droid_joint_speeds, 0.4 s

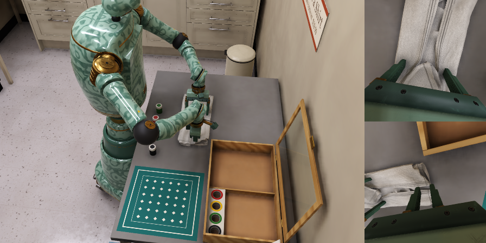R joints 75 51 -94 107 99 -79 -101, 426 -210 59, -1 17 -99, 1 -99 -17, 24. L joints 55 19 -76 93 84 -90 5, 416 -3 18, 0 -28 -96, -100 0 0, 96. Torso joints 352. Base. Camera 497 -1266 1261, -9 69 -72, 99 11 -1

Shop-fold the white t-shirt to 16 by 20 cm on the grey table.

[0.11, -0.24, -0.03, -0.28, 0.05, -0.22, 0.04, 0.70, 0.00, 0.00, 0.00, 0.00, 0.00, 0.00, 0.00, 0.13, 0.000, 0.000, 0.000, 0.000]
